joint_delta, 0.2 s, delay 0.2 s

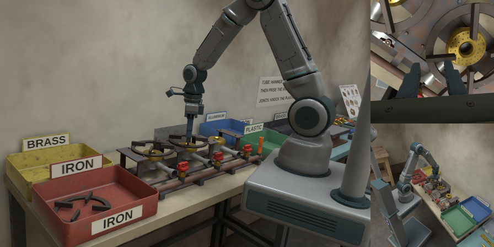R joints 6 26 -3 120 2 34 -38, 482 -65 125, 0 0 -100, 45 -89 0, 34. Torso joints 574. Base. Camera -30 960 470, 44 -86 -26, -87 -48 9

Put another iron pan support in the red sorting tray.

R598509495480499512398500 B500500500
